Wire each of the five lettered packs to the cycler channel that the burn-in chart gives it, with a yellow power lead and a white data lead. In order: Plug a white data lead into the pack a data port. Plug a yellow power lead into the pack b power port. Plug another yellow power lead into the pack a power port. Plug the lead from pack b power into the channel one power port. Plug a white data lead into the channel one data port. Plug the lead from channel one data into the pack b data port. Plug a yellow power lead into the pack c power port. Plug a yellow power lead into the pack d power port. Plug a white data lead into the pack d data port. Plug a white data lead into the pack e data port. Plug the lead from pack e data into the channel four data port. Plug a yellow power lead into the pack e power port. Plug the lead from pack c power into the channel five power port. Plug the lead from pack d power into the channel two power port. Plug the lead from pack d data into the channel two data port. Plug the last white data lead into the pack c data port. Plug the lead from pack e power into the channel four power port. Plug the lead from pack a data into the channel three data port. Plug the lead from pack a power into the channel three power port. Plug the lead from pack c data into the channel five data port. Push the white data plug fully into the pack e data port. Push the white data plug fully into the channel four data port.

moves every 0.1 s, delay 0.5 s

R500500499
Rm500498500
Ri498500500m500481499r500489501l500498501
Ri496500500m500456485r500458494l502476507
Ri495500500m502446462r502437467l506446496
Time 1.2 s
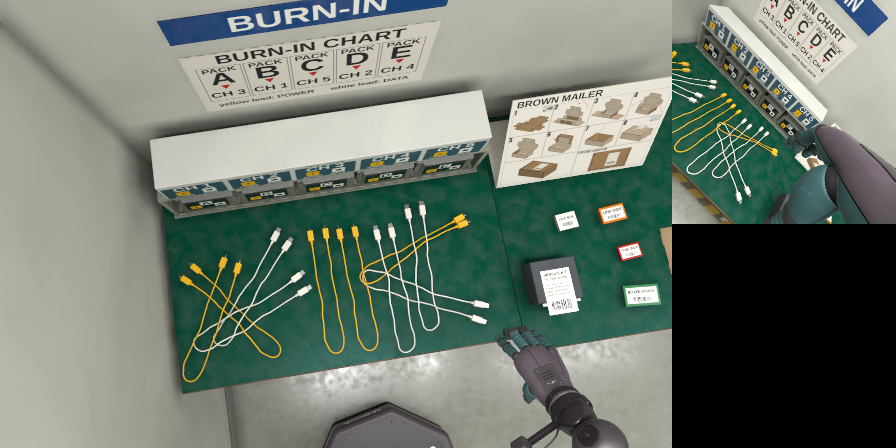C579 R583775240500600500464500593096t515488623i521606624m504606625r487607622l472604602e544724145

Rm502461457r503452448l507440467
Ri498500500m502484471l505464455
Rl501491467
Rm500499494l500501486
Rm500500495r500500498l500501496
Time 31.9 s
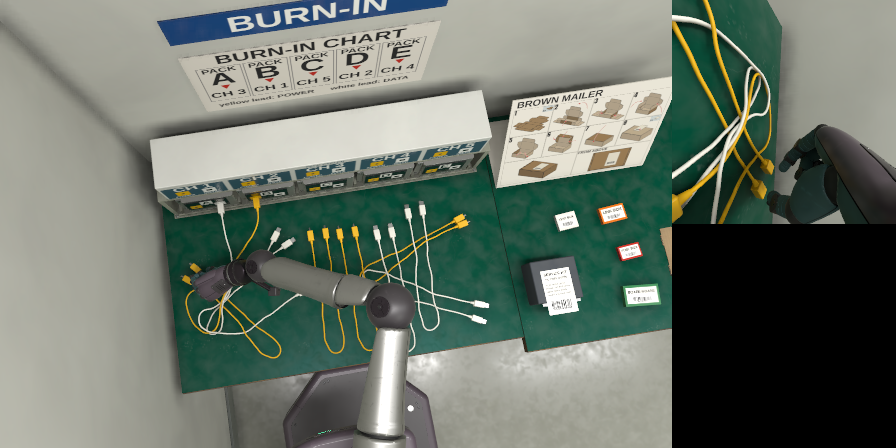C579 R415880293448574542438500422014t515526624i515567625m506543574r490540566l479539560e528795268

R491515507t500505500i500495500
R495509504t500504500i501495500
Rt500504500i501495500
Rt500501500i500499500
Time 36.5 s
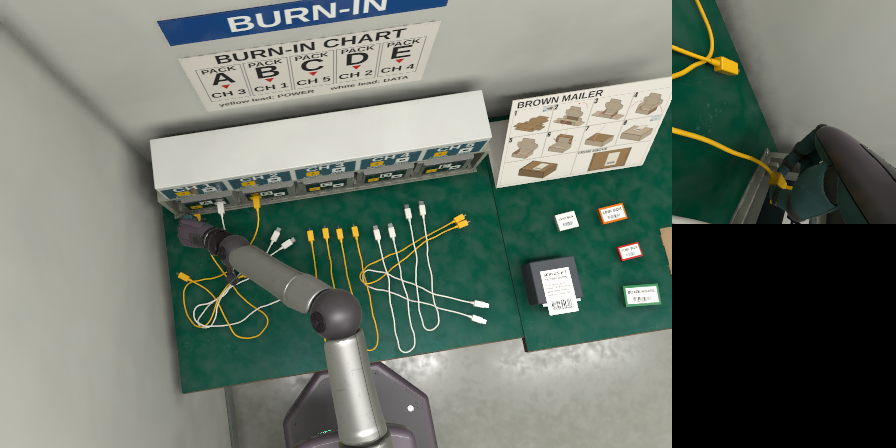C579 R409878329491578561401500485004t515533624i516560625m507545564r490543557l478542552e500782264

R501498506
R502498505t500507498m500500501
Ri501495499
Rt499508497i501493498
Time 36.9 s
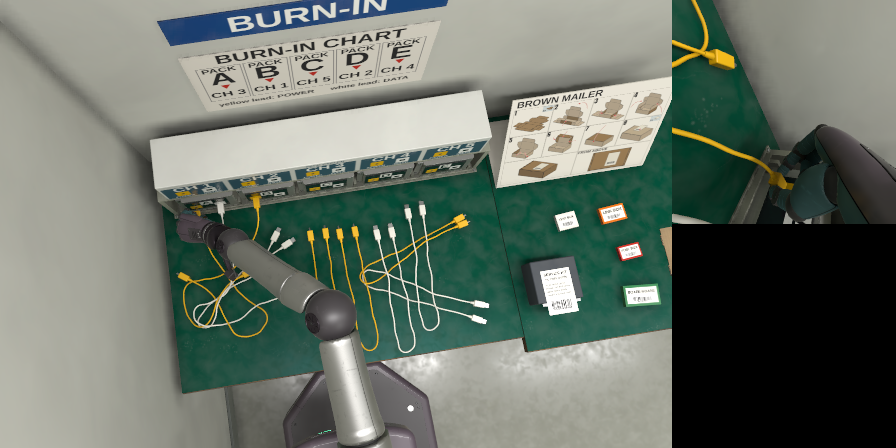C579 R409878331491579560401500485004t516533624i516560625m507545564r490543557l478542552e498783264

Rt499509497i501491497m500500499r500500499l500500499
Rt499510497i501489497
Rt500514495i502486495
R501497502t501524491i504477490
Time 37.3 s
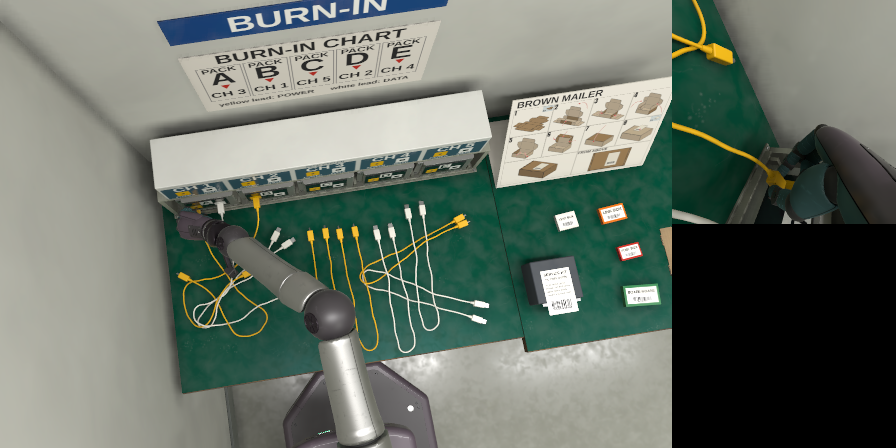C579 R409878332491579560401500485004t517533624i516560625m507545565r490543557l478542552e498784264

Rt503530487i506471486
R501497503
R501497505t502530486i502471485m500500499
R502497508501499500500t503530486r500500499
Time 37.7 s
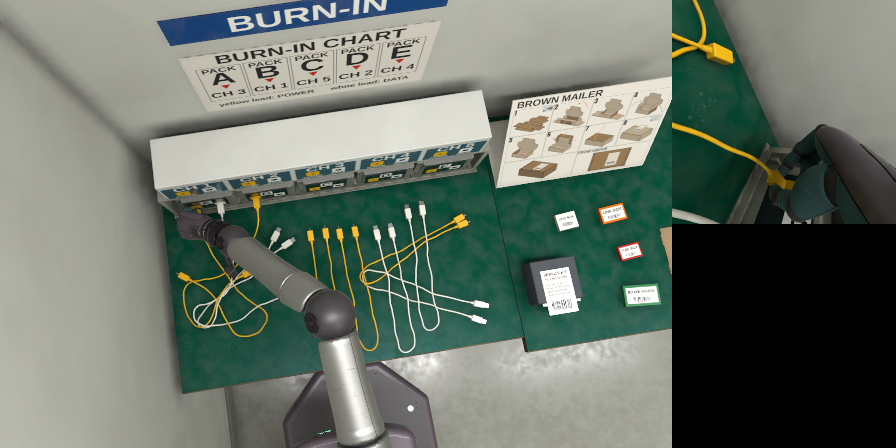C579 R409878332491579560401500485003t516534624i516560625m507545564r490543557l478542551e498784264

R503497509e495503500
R503498510e494504500
R502498511e494503499
R503497511501501499500e497504500
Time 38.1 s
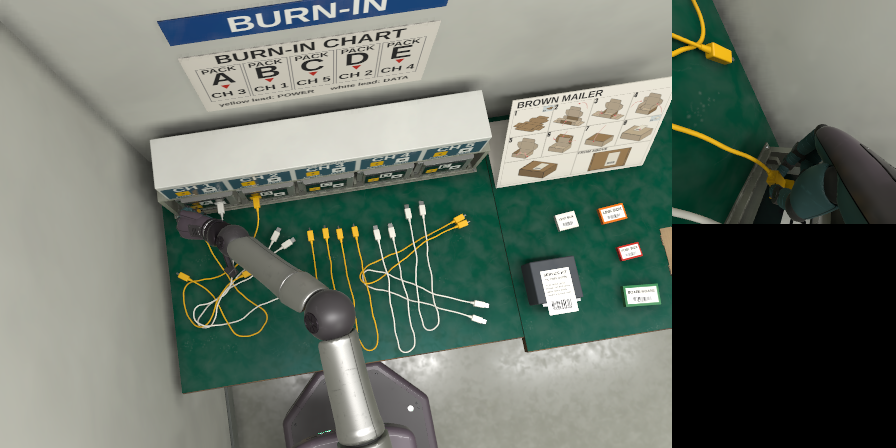C579 R408878333491580560401500485002t516534624i516559625m507545563r490543557l478542551e498784264

Re498503500
Rt499529487
hold
hold
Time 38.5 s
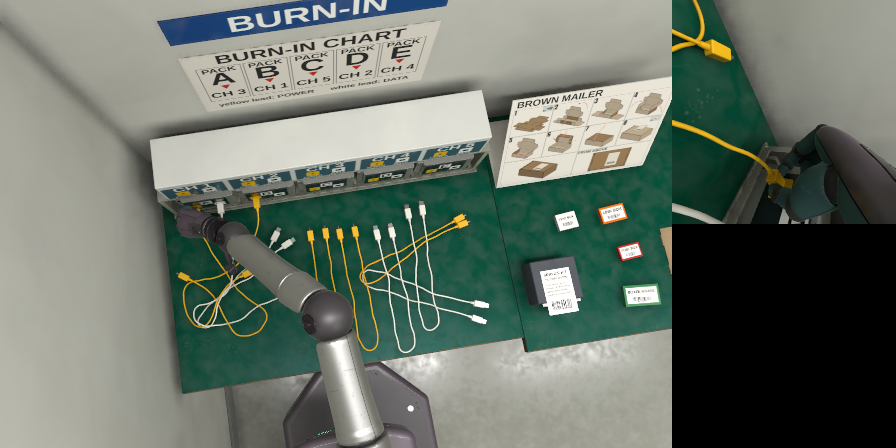C579 R408878334490580560401500483002t518535624i517559625m507545563r490543556l478542551e496785264

hold
hold
hold
R504498509502498498500
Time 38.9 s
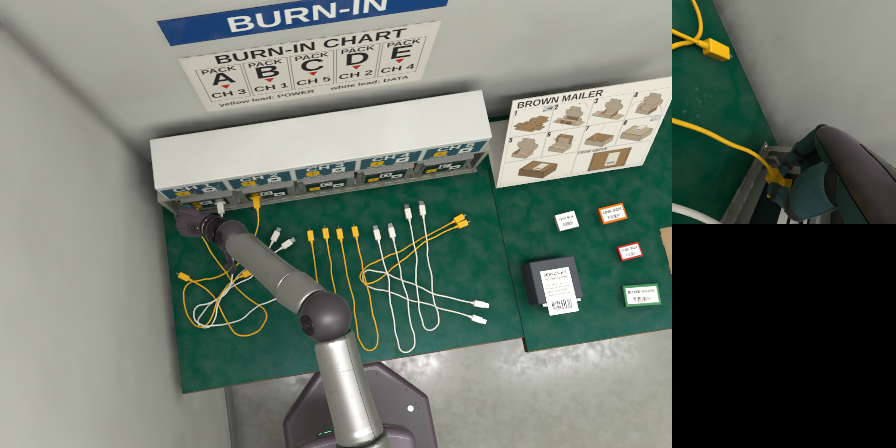C579 R408877334491580559401501483002t519535624i517559625m507545563r490543556l478542551e496785264

R505498510502495496500t498528487
R505498510503493494500
R504499510503493494500t500529487
R503499510502495496500
hold
R504499509501503501500
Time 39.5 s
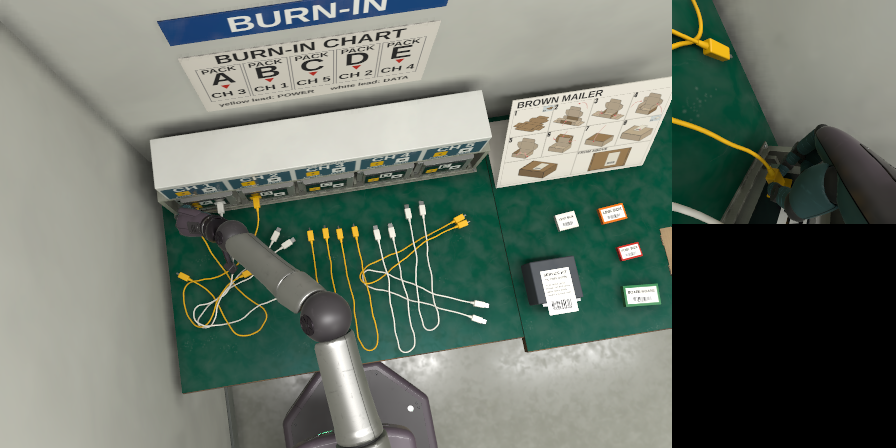C579 R408877334491580559402502481002t519535624i517559625m507545563r490543556l478542551e495785264

R504499509501506503500
hold
hold
R504499509502502501500
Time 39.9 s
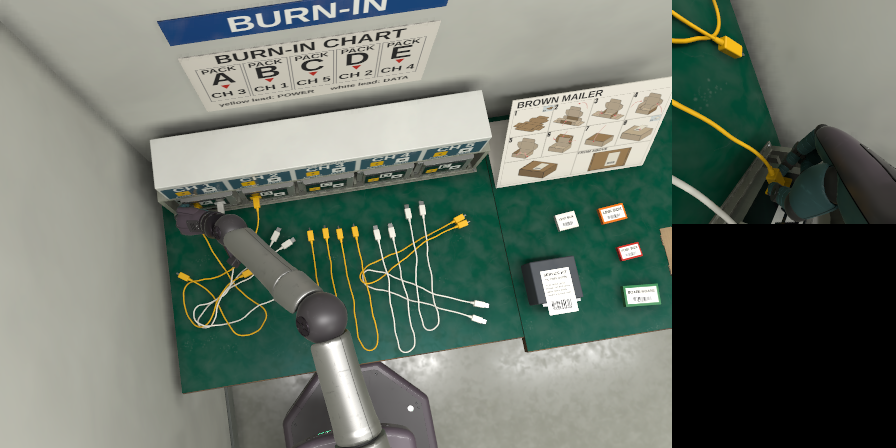C579 R408877335490580559404509473002t519535623i517560625m507545563r490543556l478542551e494786263

hold
hold
R502499504501501500500t499522491i503477490
R501499500500500500500t500508498i501492498
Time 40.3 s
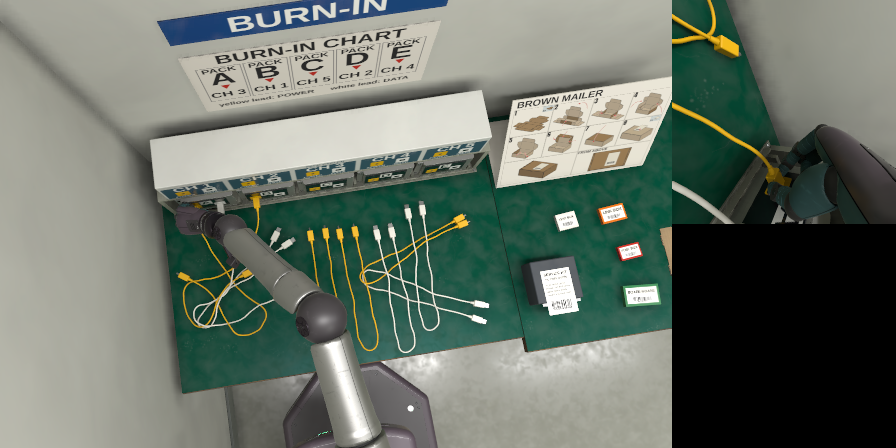C579 R408877335491580559403506477002t520536623i517560625m507545563r490543556l478542551e494786263

R501500499t500499500i499501500
R501499498t499497500i498503500
R503491493t499495500i499504500
R504482484500502500500t497493500i498505499m500499505r500500503l500499504
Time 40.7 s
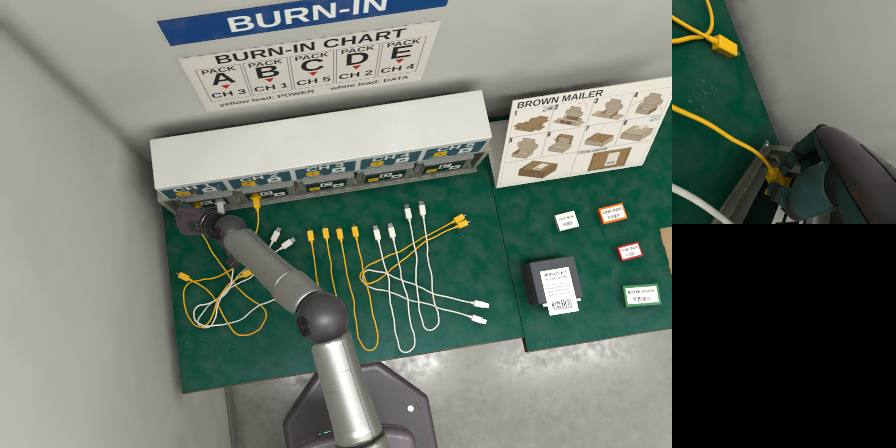C579 R408877335491580559403506477002t520535624i518560625m507545563r490543556l478542551e494785263

R507476472501509501500m500498507r500499504l500499503
R511477463501519501500t497497500i499502500m500498507r500498507l501498506
R515484458502528501500l500500503
R518491459502534501500m500500502r500501503l500500503e449449450
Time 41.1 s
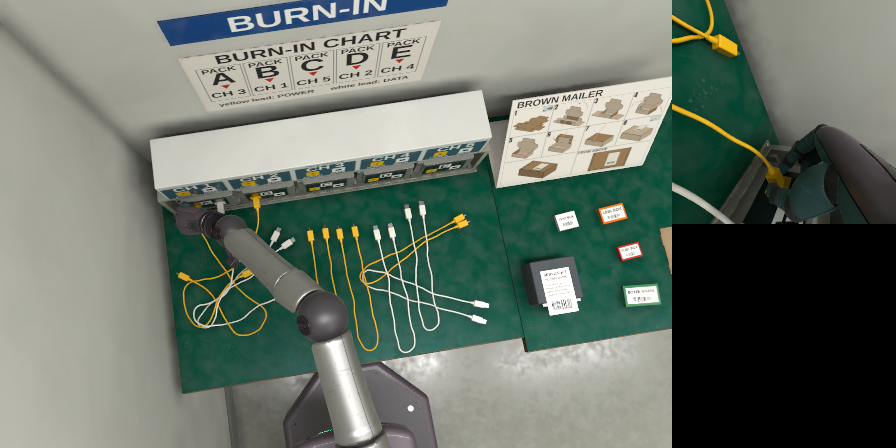C579 R408877335491580559403506477007t520532624i517563626m507545563r490543556l478542551e495784263

R520497463503537501500m500500502r500500502l500500502e437462441
R522499466503538501500t499504500i500495500m499501504r500499503l501499503e432475436
R521499468504538500500l501499502e433486433
R520498468504538500500i500495500e443495439
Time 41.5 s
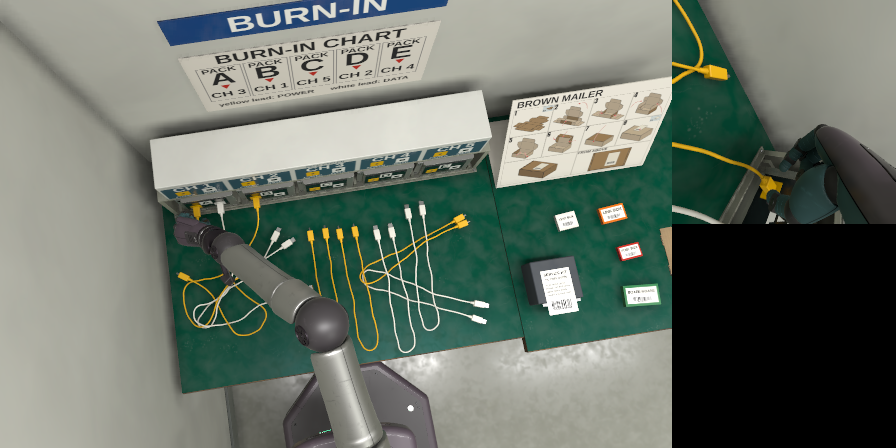C579 R411870323501579561400505495013t516527624i515568625m507542570r490541563l478540557e491767255

R520499467504538499500t500503501i501495500m500501500e458502452
R521502466504538499500i501495500e472505468
R524506465503536498500t500504500i500495500e481508481
R524510466502532498500t500506500i500495500e485510489
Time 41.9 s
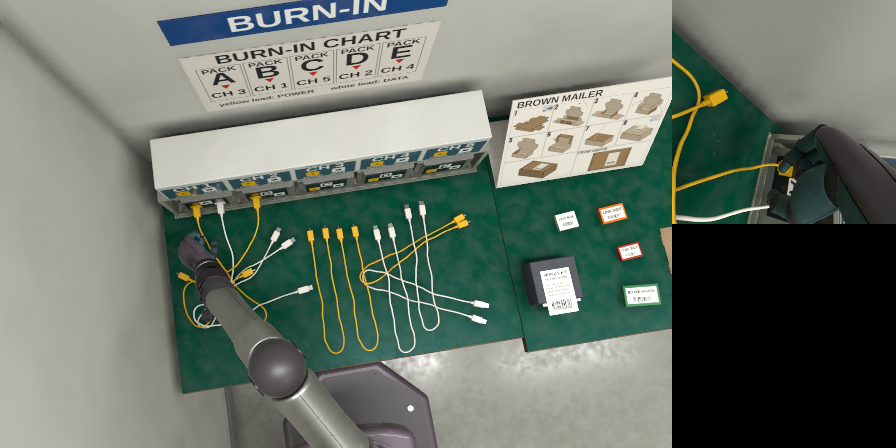C579 R419869311526578557408502539009t515529624i515564625m506543574r490540566l479539560e470756235

R522516476501523498500i500495500
R517520488500515498500t500505500i501494500
R511516497500508499500t500505500
Rt500505500
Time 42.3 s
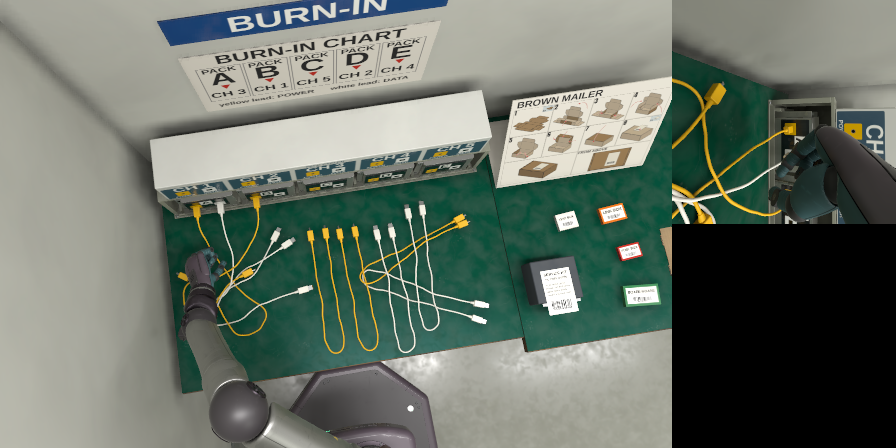C579 R427869299549576543435499576003t515533625i516558626m506544574r490540566l479539560e459756222

Rt500505498i501494498r500500499l500500499
Rt501515494i503484494m500500498r500500497l500500498
Rt500508497i501491497m500500497l501500497
R501500499t500504499i499495498m500500497r500500497
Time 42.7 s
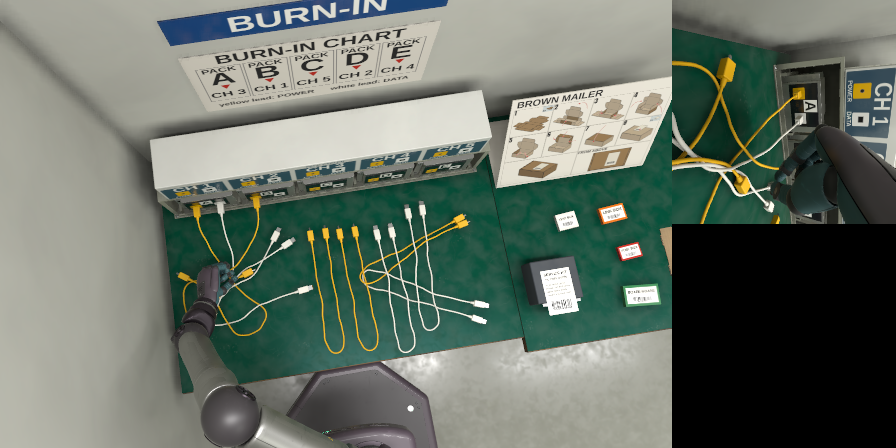C579 R434875293559574531454500589000t515539625i517552626m506544574r490540566l479539560e455760222

Ri497496499m500500497r500500497l500500497
R502503500t500502499i500498499r500500498l500500499
R503507500499500502500t500496499i499505500m500500501r500500501l500500501
R505512501498500503500t500489500i498514501m500500504r500501503l500500503
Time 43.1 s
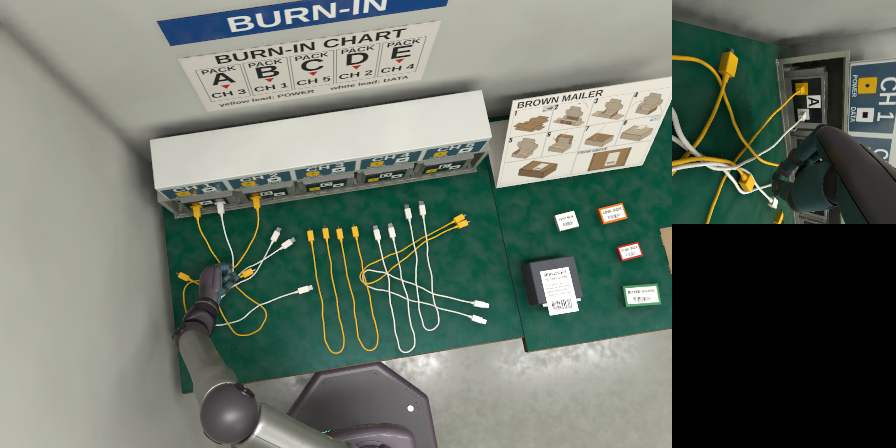C579 R434876293559574530455500589000t515541624i520550626m506544572r490540564l479539558e455761222

R506515501497499505500t500488500i497521502m500500505r500501503
R506516502497499505500t500491500i499513499m500500503r500500502l500500502
R507516502498499505500r500500502
R507516503i500501499
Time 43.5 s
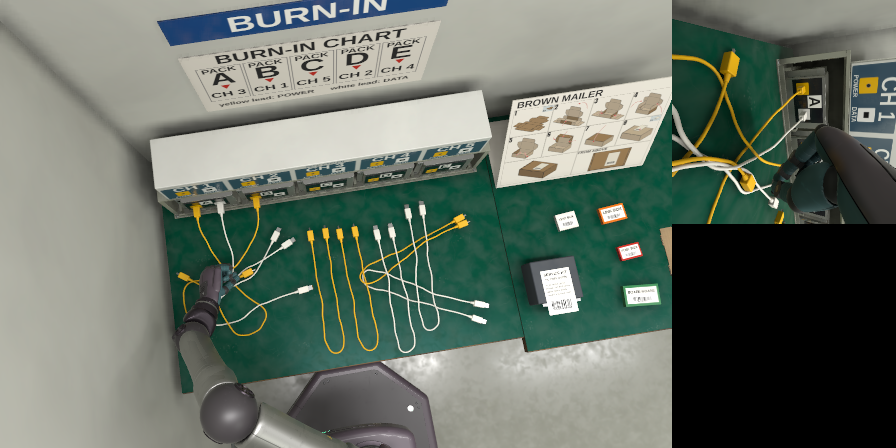C579 R435877293559575530455500589000t515538624i517550625m506544570r490540562l479539556e455762222

R508516503499500502500
R508515503t500505500i500496500
R509514503t500505500
R507510502i500495500e495509500
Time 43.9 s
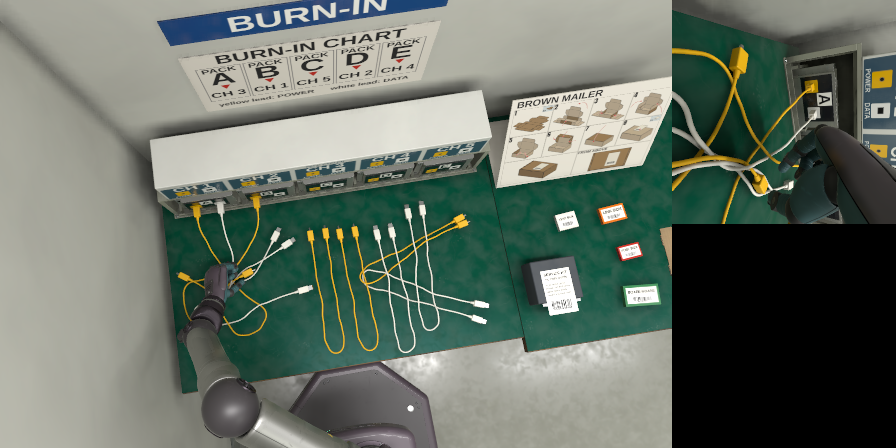C579 R436883294555579528454500589014t515527624i516567626m506544574r491540565l479539559e455764224

R505506501t500504500i500494500
Ri500494500
Rt500504500i501494500
Rt500505500i500498499
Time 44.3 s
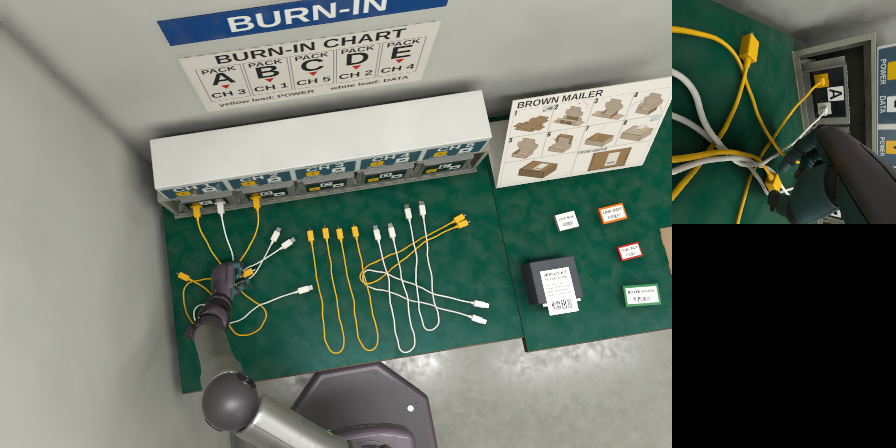C579 R439889295553580527454500589009t515530624i516565626m506544574r491541566l479539559e454767226

Rt500505499i501492498
Rt501511497i502486496m500500497r499500498l500501498
Rt501516495i503480494r499500497l501500497
Rt501516494i503481493m500500497r500500497l501500497
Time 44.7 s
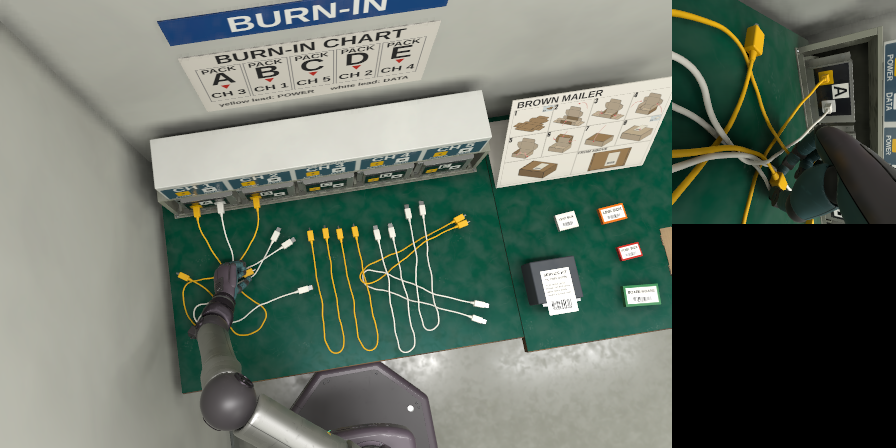C579 R439890295553580528454500589005t515532625i515561627m506544574r491541566l479539559e453768226

Rt501517494i503481493m500500497r500500497l501501498
R502499499m500500497r500500497l501500498
R502490499m500500497r500500497l500500498
R502479499500499500500m500500497r500500497l500500498
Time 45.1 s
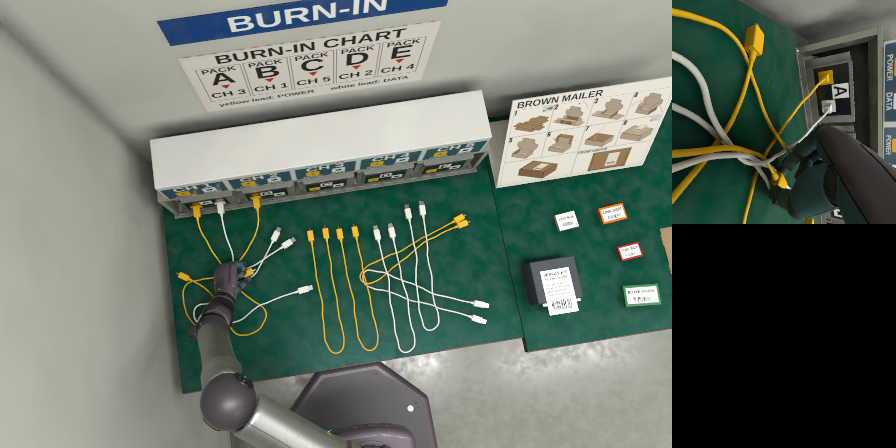C579 R439890295553580528454500589003t515533625i515559626m506544572r490541564l479539558e453768226

R499463501501494500500
R496452502501487499500m500500497r500501497l500501498
R487443507501477499500
R479441511501469498500m500500497l500501498
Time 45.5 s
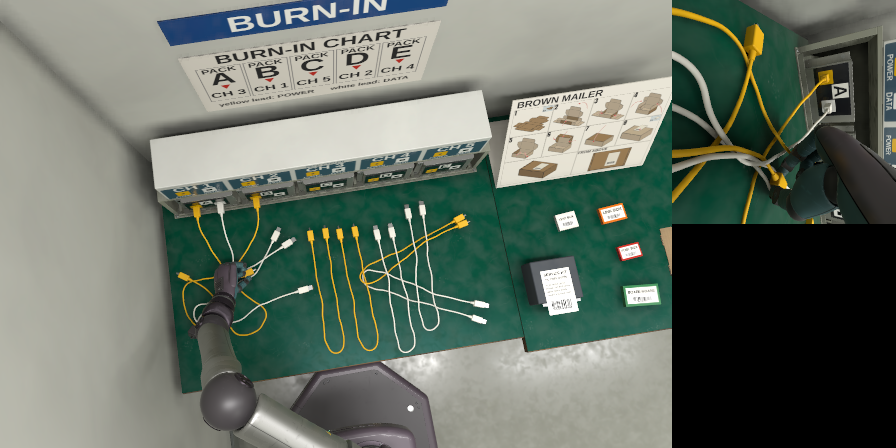C579 R440890295553580527454500589003t515533624i516559626m506544569r490540561l479540555e453768226

R473444516502464498500
R471449517502463498500m500501498r500501499l500501499
R471453518502462499500
R471454519502461499500
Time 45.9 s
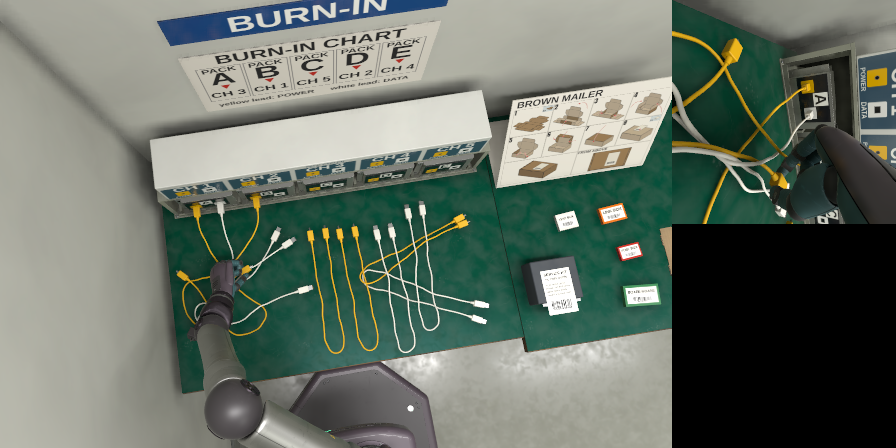C579 R438875297549579536442500581003t515533624i516559626m506544565r490541557l479541552e459755222

R470454523502461500500
R469455528503462500500
R473466537503466501500
R480480545502471501500
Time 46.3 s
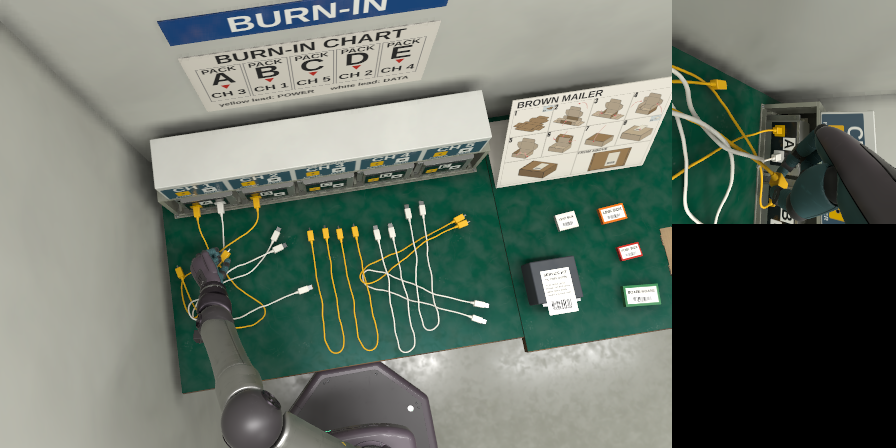C579 R426856303531577556412501548003t515533624i516559626m506545563r490542556l478542551e470744222

R488494546501480502500
R494501539501488502500
R498504523
R500502510
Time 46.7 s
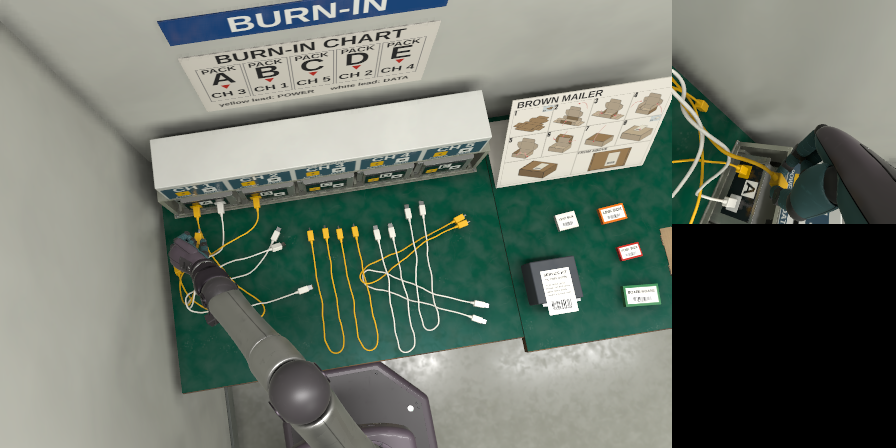C579 R414841313503575566400502503004t514533624i516559626m506545563r490542556l478542551e491742237

hold
hold
R501499500500500501500
hold
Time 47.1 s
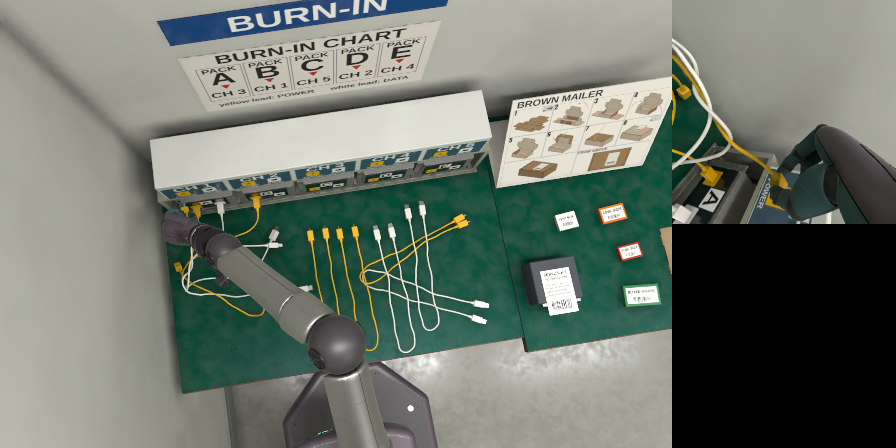C579 R410841327490574566401501484004t514533624i516559626m506545563r490542556l478542551e502755252

hold
hold
hold
hold
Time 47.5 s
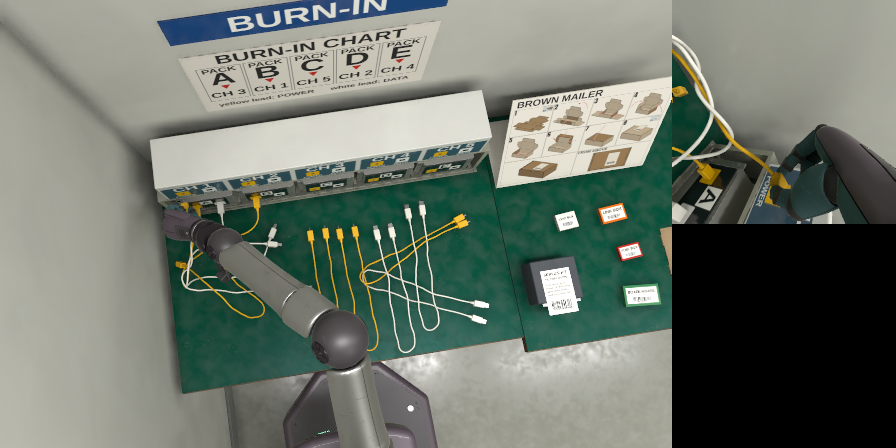C579 R410841328490574566401500484004t514533624i516559626m506545563r490542556l478542551e503756253

R501500499
R500502502498501500500
R499505504496501499500
R498506506494502499500
R497506506495502499500
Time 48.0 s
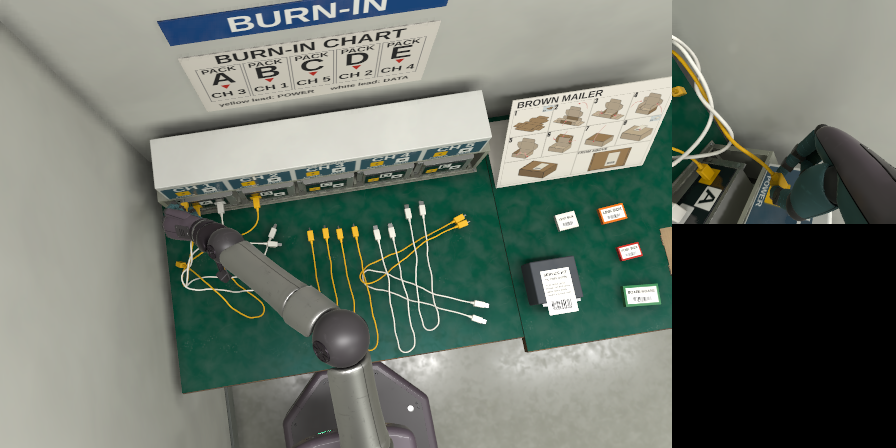C579 R410841328489574566401500484004t514533624i516559626m506545563r490542556l478542551e503756253

R498504506
R499501506498501500500
R500499506499500500500
R501498506
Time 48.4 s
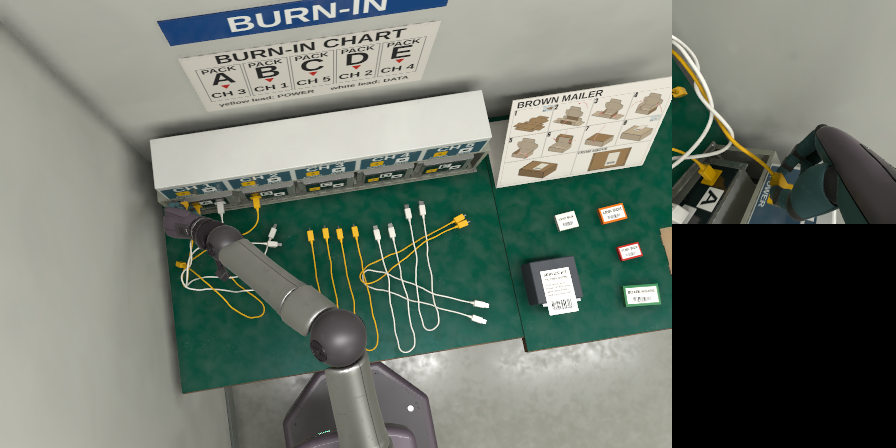C579 R409843329491577563401500485004t514533624i516559626m506545563r490542556l478542551e501758254

R501499505
R501498506
R502498505
hold
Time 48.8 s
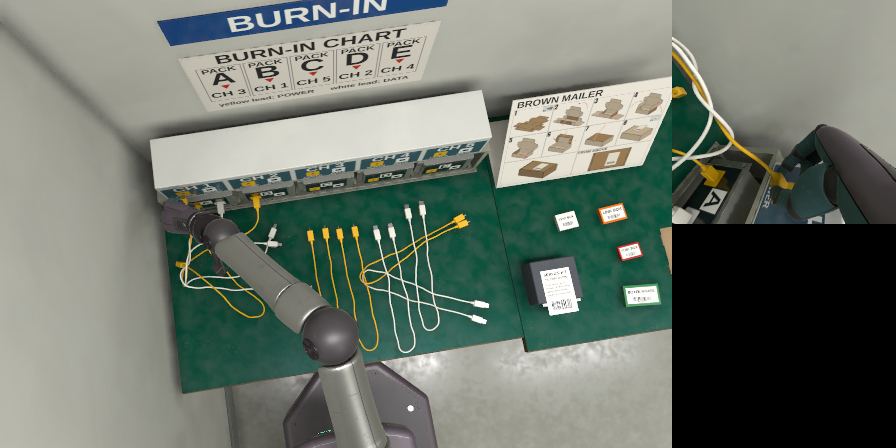C579 R408844331492579561401500487004t514533624i516559626m506545563r490542556l478542551e498760254

R502499503501500500500
hold
hold
hold
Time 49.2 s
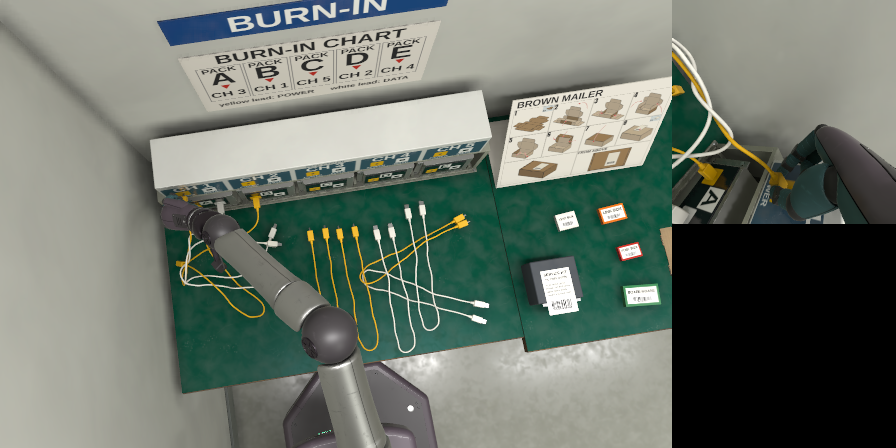C579 R408844333492579560401500486003t515533624i516559626m506545563r490542556l478542551e498761255

R502497503t502520493i504478491r499501500
Rt503530487i506469485m500500501l500500501
R503497505501499500500t503533485i507466482
R503497506m500499500e496502500
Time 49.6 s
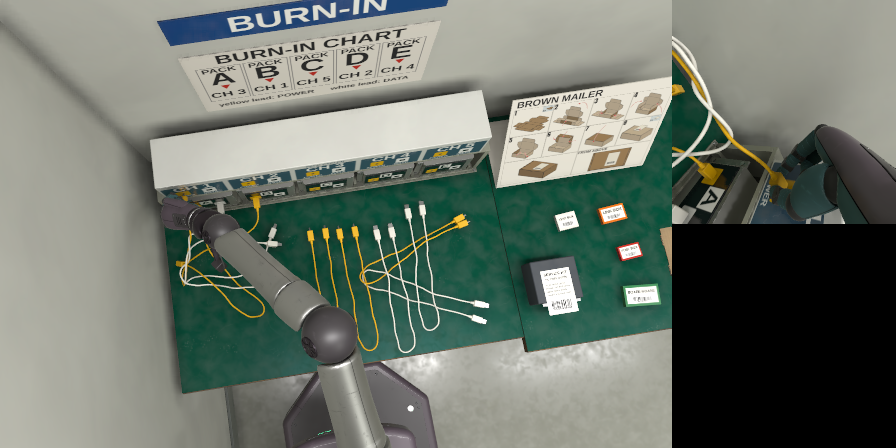C579 R408844333492579561401501486003t515533624i516559626m506545563r490542556l478542551e498761255

R503498508m500500499l501500500e496503500
R503497509501500499500e495504501
R503498510
R503498511
R503498511
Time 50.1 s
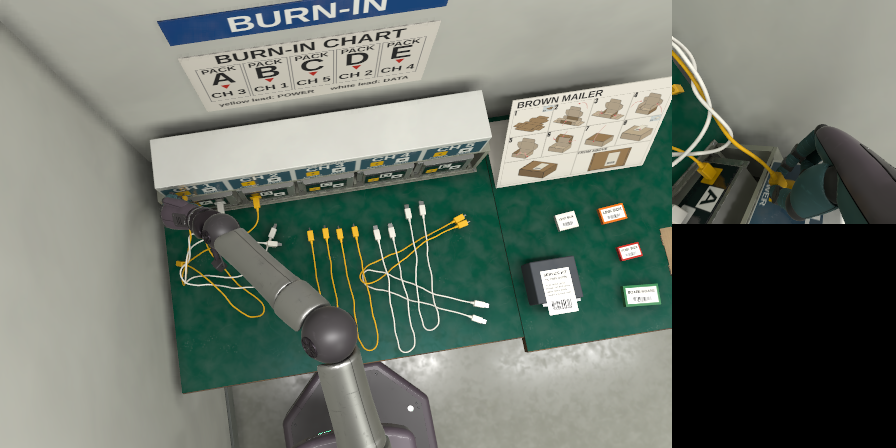C579 R408844333491579561401501485003t516534624i516558626m506545564r490543556l478542551e498762255

hold
hold
hold
hold
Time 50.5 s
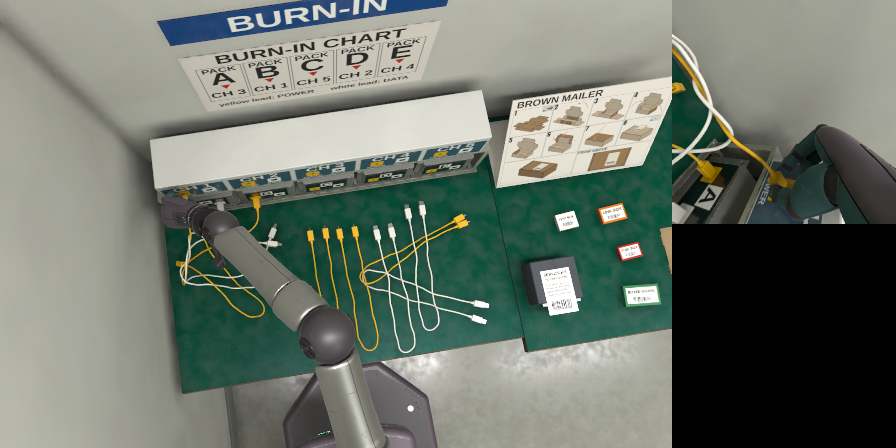C579 R408844334492579560401502484003t517534624i516558626m506545563r490543556l478542551e497762255

hold
R503499503500500500500t501525490i504473488
R501499500t500509497i501491497
Rt500499500i499501500
